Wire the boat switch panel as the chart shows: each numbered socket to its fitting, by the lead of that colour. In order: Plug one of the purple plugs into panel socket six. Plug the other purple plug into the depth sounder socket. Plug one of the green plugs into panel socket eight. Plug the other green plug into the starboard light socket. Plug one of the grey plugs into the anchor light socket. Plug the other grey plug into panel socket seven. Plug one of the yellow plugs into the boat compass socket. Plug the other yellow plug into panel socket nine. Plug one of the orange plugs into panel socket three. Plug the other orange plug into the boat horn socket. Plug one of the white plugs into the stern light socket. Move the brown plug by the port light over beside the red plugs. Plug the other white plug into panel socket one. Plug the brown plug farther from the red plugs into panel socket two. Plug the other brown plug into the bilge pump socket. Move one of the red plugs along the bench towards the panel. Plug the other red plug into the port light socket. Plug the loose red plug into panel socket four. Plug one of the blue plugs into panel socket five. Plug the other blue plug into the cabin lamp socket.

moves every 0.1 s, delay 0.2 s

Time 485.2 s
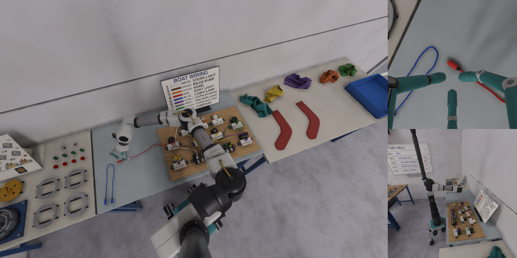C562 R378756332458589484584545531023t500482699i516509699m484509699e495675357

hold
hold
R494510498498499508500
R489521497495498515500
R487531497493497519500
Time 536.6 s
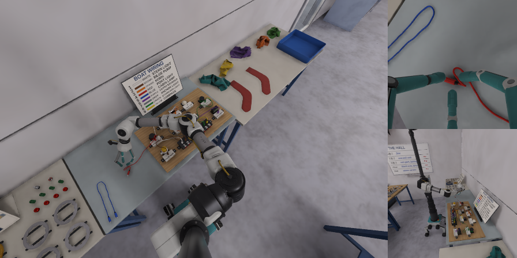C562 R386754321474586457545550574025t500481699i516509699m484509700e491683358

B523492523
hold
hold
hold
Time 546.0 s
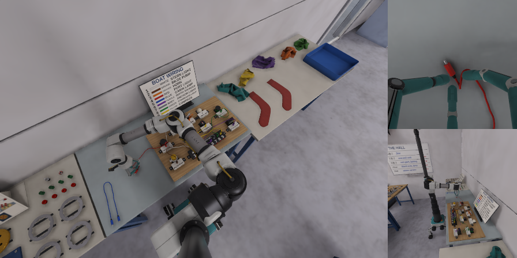C562 R402763314500600500489500599018t500489700i521513700m491505700e480668351

R502522495
R501513498
R500506499
hold
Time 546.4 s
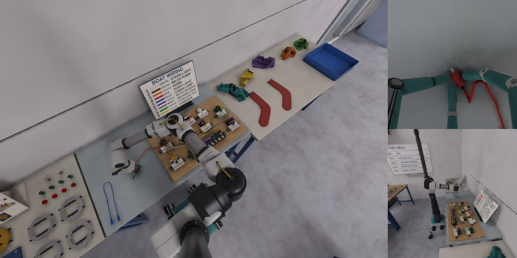C562 R403772311501600500489500599018t500489700i521513700m491505700e480674349

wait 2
Ri494496500
hold
Ri494496500
Ri493496500
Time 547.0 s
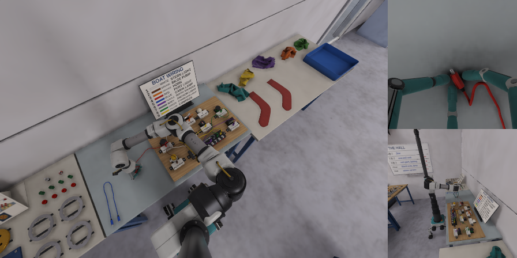C562 R403773311500600500489500599018t500489700i521513700m491505700e480675349

Ri493496500
Rt500501500i493495499
Ri491494498m501501499
Rt500502499i489493496m502502498
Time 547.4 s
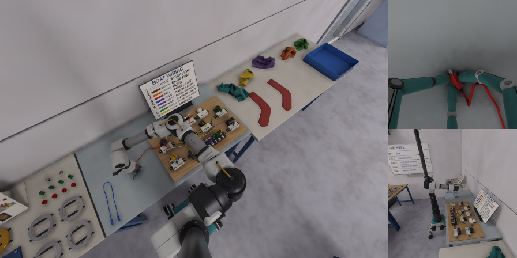C562 R403773311500600500489500599014t500489700i515509701m490505700e480674349

Rt500503499i489492496m503503498
Rm504504499
Rt500504499m505504500
hold
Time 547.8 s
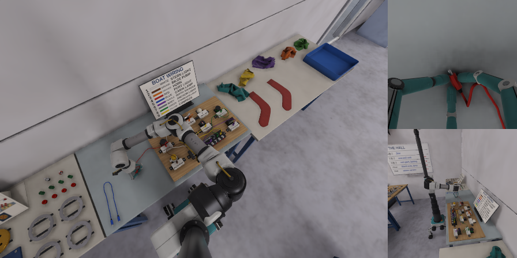C562 R403773311500600500489500599013t500489699i513508701m489505699e480674349

hold
hold
R497496492
R494493486
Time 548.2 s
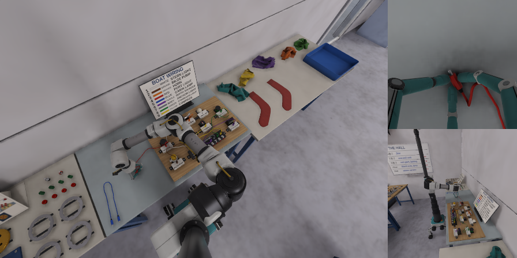C562 R403773311500600500489500599012t500489699i513508701m490506699e480674349

R489492476500502500500
R486494471500504500500
R485497467500506500500
R484498467500506500500
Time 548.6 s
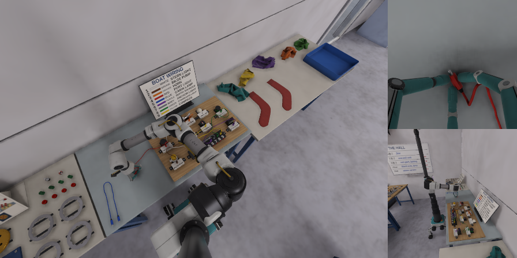C562 R402771308500600500489500599012t500489699i513508701m490506699e477674347

R484499467500507500500
R484499466500507501500
R484500466500507501500
R484500466501507501500
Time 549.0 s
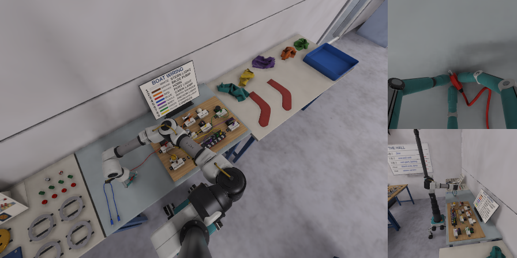C562 R397771299500600500495500600012t500490699i513508701m490506699e470675341

R484500467501507500500
R485500468500506500500
R487499473500505500500
R490499479500504500500
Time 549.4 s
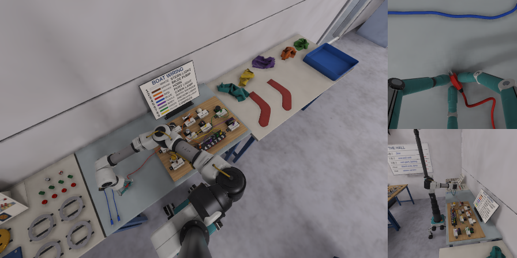C562 R391771286500600500505500600012t500490699i513508701m490506699e464676333

R494499487
hold
hold
hold
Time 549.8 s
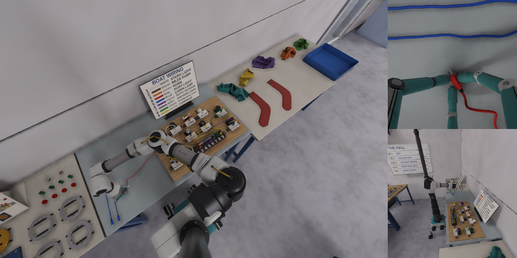C562 R388771279500600500510500600012t500490699i513508701m490506699e459677327

hold
hold
hold
R501500500
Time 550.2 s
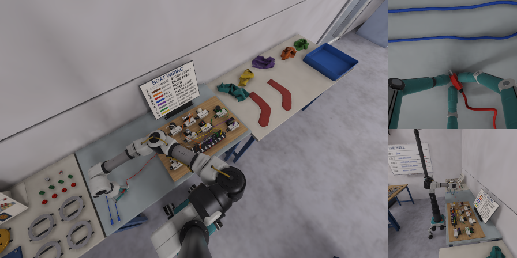C562 R387771279500600500510500600012t500490699i513508701m490506699e459677327

hold
hold
hold
hold
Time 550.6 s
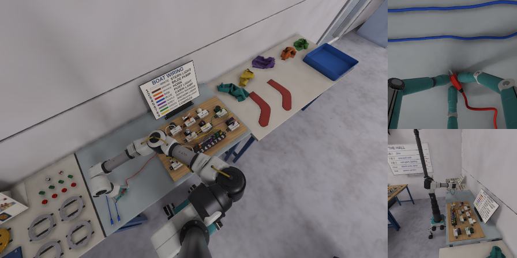C562 R388771279500600500510500600012t500490699i513508701m490506699e459677327

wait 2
R499499494
R498499489500499500500
R496499485500498500500
R496499483
R496500483500498500500
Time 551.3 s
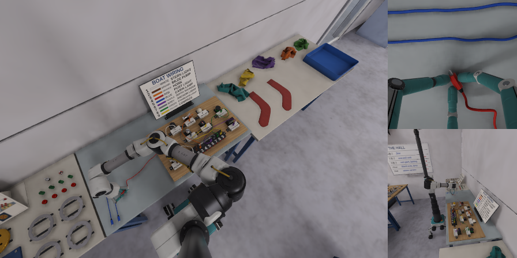C562 R387771277500600500509500600012t500490699i513508701m490506699e459677326

R497500485
R497500489
R499499495
R501500501
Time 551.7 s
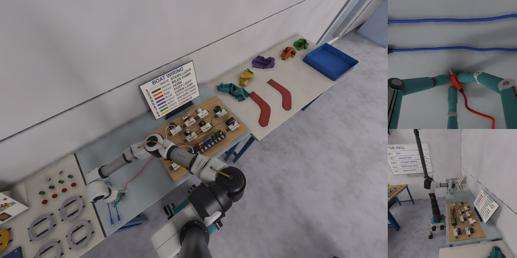C562 R386771272500600500507500600012t500490699i513508701m490506699e457678322

R504502504
R505503506
R506504506
R504502504
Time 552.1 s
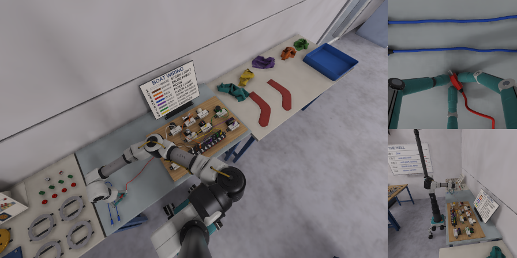C562 R386772272500600500507500600012t500490699i513508701m490506699e457678322

R503501502500499500500
R501500500
hold
hold
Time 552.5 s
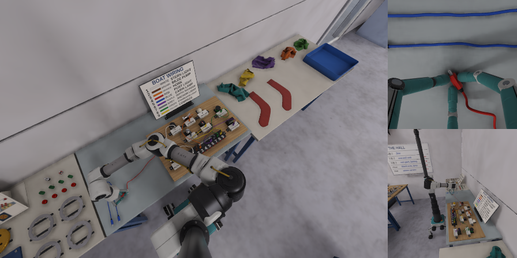C562 R387773274500600500507500600012t500489699i514507701m490506699e458678324

Rt500499500i494496498m500499500
Rt500499500i500500501m501500500
Ri501501500m499501500
Rt500499500i502501500m499503500
Rt500498500i503501500m498503500
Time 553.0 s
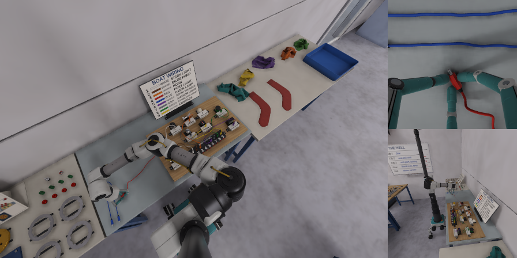C562 R387773274500600500506500600013t500488700i514507701m490505699e458678324

R500499500t500497500i503501500m497503500
R501492500t500494500i504503500m495504500
R501485501500501500500i503503499
R503481504497504502500t500497500i500501499m498501500
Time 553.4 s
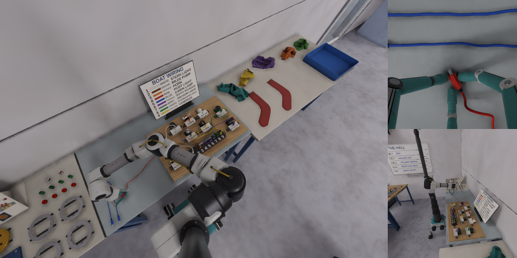C562 R387773274500600500506500600018t500486700i516508701m488507699e458678324

R505482507493508503500i498499499
R507485511489512504500
R508488512486514504500
R508490513485515505500
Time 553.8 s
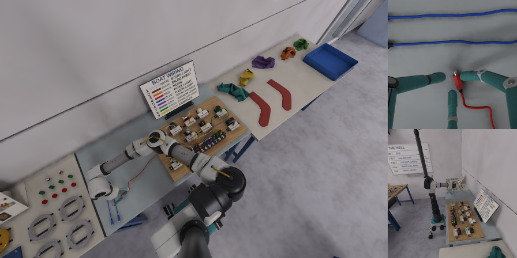C562 R388768275499600498509502600026t500481700i518511700m484510699e460676328

R509491513485515505500
R509491514485515505500
R509491514485515505500
R509493514485515505500
